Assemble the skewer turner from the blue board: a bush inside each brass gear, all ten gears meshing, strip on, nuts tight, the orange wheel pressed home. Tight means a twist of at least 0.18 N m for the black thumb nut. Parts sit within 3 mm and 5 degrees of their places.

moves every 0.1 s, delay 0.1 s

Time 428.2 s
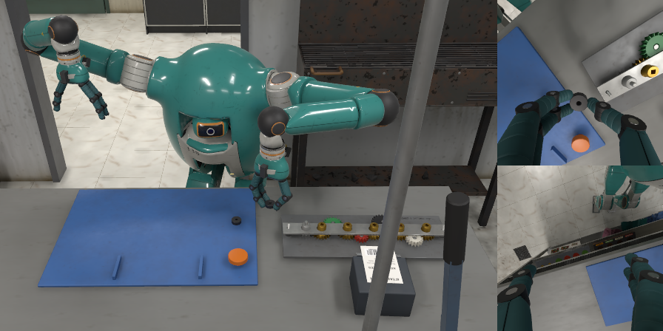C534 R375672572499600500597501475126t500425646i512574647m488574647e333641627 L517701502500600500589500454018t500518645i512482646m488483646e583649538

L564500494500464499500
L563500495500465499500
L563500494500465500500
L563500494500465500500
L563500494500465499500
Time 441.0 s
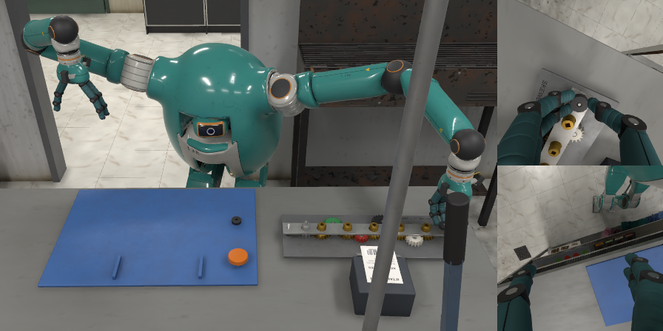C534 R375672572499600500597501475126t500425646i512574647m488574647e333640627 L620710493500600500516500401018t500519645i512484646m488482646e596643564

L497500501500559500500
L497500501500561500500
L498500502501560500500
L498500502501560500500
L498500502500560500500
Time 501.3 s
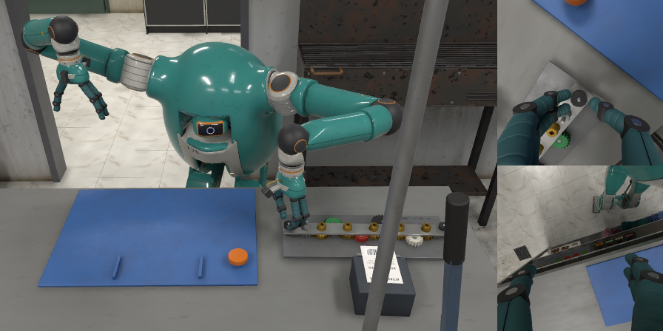C534 R375672572499600500597501475126t500425646i512574647m488574647e333640628 L522708494500600500429500570026t500522645i512479646m488478647e583658536

L500500499500440500500
L500500499499440500500
L500500499500441500500
L500500500500441500500
L500500500500441500500
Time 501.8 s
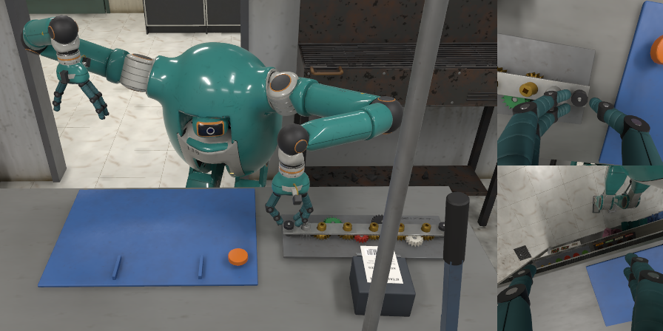C534 R375672572499600500597501475126t500425646i512574647m488574647e333640627 L522708494500600501405500468026t500522645i512479646m488479647e583657536

L500500499500441500500
L500500499500440500500e499495501
L500500500500441500500
L501499500500441500500
L501500500500441500500
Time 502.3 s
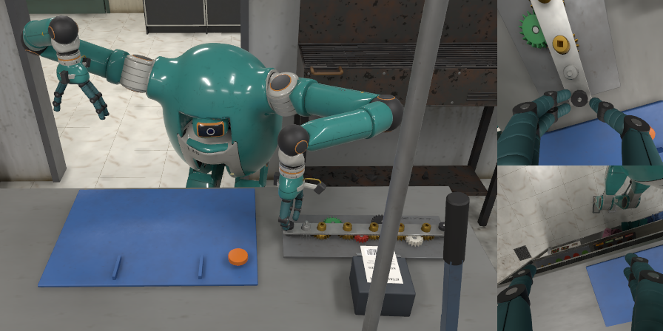C534 R375672572499600500597501475126t500425646i512574647m488574647e333641627 L522708494500600500486500401026t500522645i512479646m488479647e583655537

L501501500500441500500
L501500501500441500500
L500500501501441500500
L500501500501441500500e499496500
L500503500500441500500
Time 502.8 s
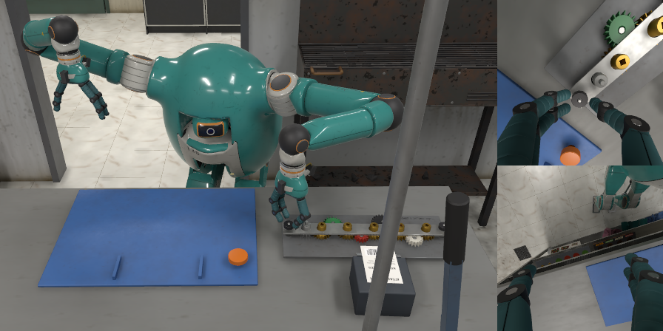C534 R375672572499600500597501475126t500425646i512574647m488574647e333641627 L522708494500600501582500443026t500522645i512479646m488479647e583655537

L500505501500442500500
L500507501500445500500
L500505500500465500500
L500502500
L500500500500498500500
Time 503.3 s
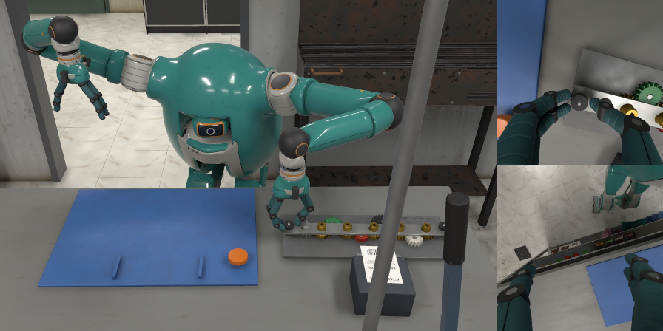C534 R375672572499600500597501475126t500425646i512574647m488574647e333641627 L522710494500600500597500525026t500522645i512479646m488479647e583655537

hold
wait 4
L500501500
hold
hold
hold
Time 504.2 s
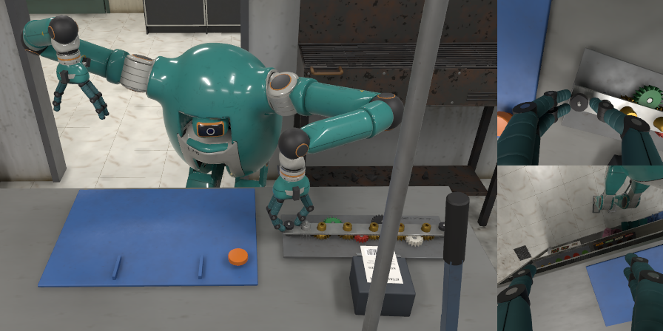C534 R375672572499600500597501475126t500425646i512574647m488574647e333641627 L522710494500600500597500525026t500522645i512479646m488479647e583655537

L500500500500504500500t500495500i500504500m500505500
L500500500500511500500
L500500499500530500500t500495500i500504500m500505500
L500500499500548500500t500501500i500504500m500505500
L500500499500557500500t500501500i500504500m500500499
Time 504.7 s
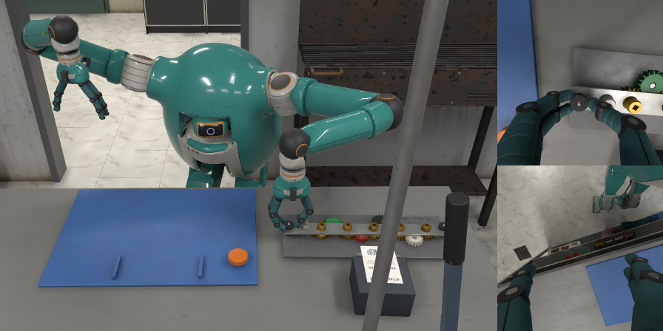C534 R375672572499600500597501475126t500425646i512574647m488574647e333640627 L522710494500600500599500483019t500519646i512482646m488483647e583655537

L500500500500559500500t500499499i500502500m500501499e500500500
L500500500500559500500t500494498m500502499
L500500500500560500500t500491497i500503498m500505499
L500500500500560500500t500489497i500505498m500507498
L500500500500559500500m500507498e499498500
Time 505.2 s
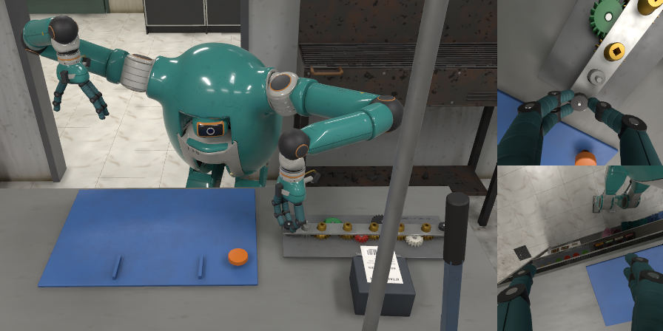C534 R375672572499600500597501475126t500425646i512574647m488574647e333640627 L522711494500600501529501404018t500518645i512484646m488483646e583656537

L500500500500559500500
L500500501500559500500t500491497
L500500501500559500500i500505498
L500500501500558500500
L500500501500559500500
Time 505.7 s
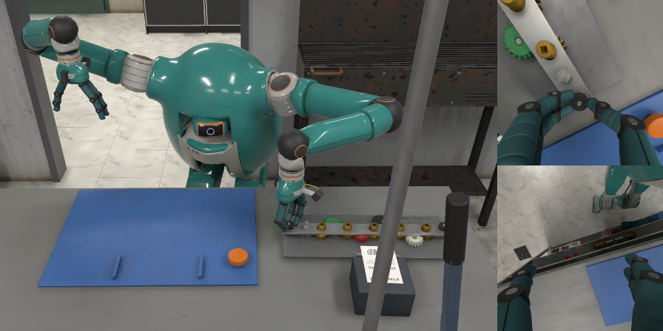C534 R375672572499600500597501475126t500425646i512574647m488574647e333641627 L521711494500600501429501430017t500518646i512484646m488484646e583657536

L500500501500560500500
L500500501500559501500
L500500501500559501500e500499501
L500500501500560500500
L500500501499560500500
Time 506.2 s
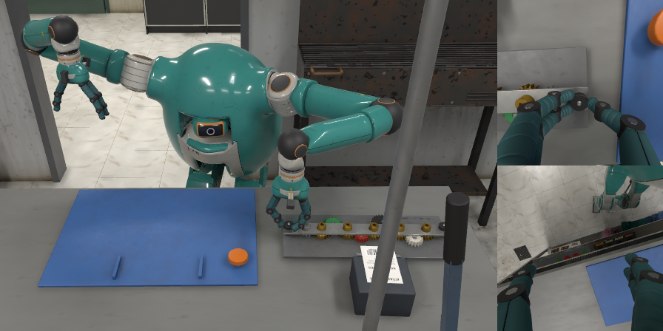C534 R375672572499600500597501475126t500425646i512574647m488574647e333640627 L521711494500600501405500532017t500518646i512484646m488484646e583658536

L501500500500560500500t500493497m500506498
L501500500500559500500t500494498i500504499m500506499
L501500500500559500500t500493497m500506498e501500502
L500500500500559500500t500491497i500505499m500507498
L500500500500559500500
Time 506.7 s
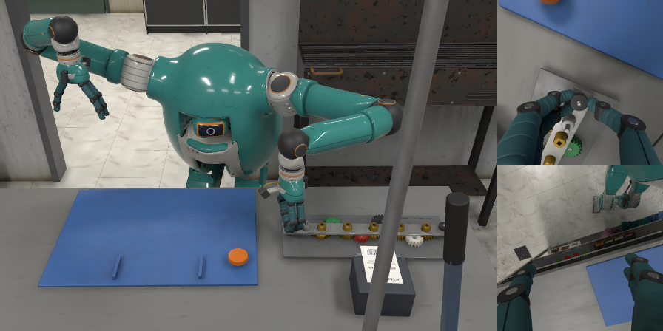C534 R375672572499600500597501475126t500425646i512574647m488574647e333640627 L522711494500600500486500599017t500518645i512483646m488483647e583659536

L500500500500560500500i500506498
L500500500500559500500e501499500
L500500500500555500500t500494498i500503499m500505499
L500499500501535500500
L500500500501513500500
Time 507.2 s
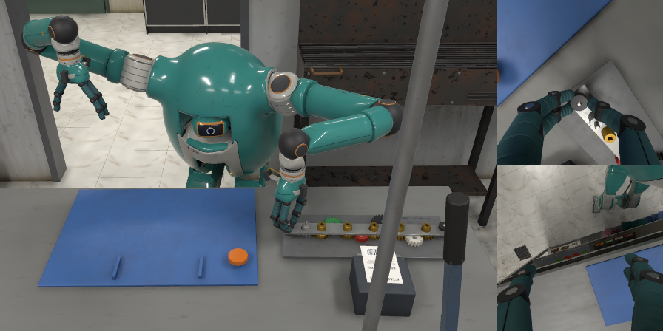C534 R375672572499600500597501475126t500425646i512574647m488574647e333640627 L522711494500600500572500569018t500518646i512483646m488483647e584659537

Lt500493498i500505499m500506498
Lt500492497i500505498m500507497
Lt500494498m500505498
L500499500500496500500t500498499i500501499m500502499
L500498500500489500500t500501500i500499500m500499500
L500496500500471500500t500502500i500497500m500498500
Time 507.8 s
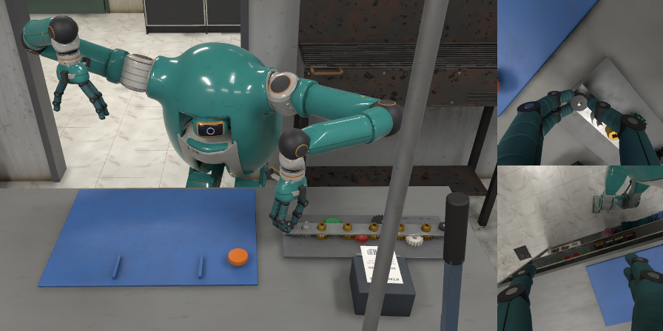C534 R375672572499600500597501475126t500425646i512574647m488574647e333640627 L522711494500600501571500571019t500519646i512483646m488483647e583659536

L499493500500452500500t500503500i500496500m500497500
L499495500500442500500t500503500i500496500m500497500
L499500501500440500500i500498500m500496500e500497500
L500504501500441500500m500498500
L500506500500445500500
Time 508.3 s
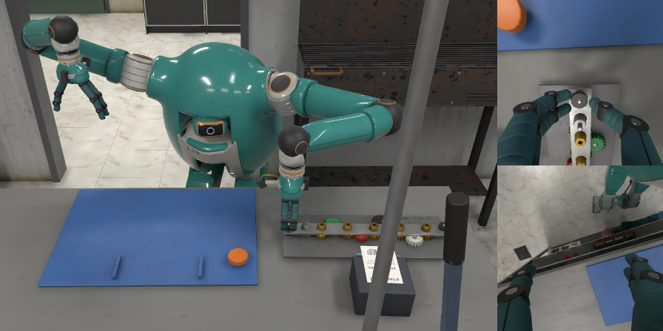C534 R375672572499600500597501475126t500425646i512574647m488574647e333640628 L522709494500600500485500599026t500522646i512479646m488479647e583658537

L500505500500465500500
hold
L500500500500498500500
hold
hold
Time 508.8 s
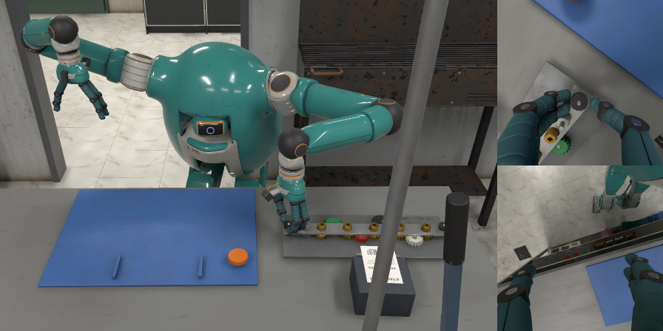C534 R375672572499600500597501475126t500425646i512574647m488574647e333640628 L522711494500600500446500584027t500523646i512479646m488478647e583658536

L500500500500502500500t500495500i500504500m500505500
L500500500500505500500t500494500
L500500500500507500500i500504500m500505500
L500500500500509500500t500499500i500505500m500505500
L500500500500516500500t500495498i500503499m500503499
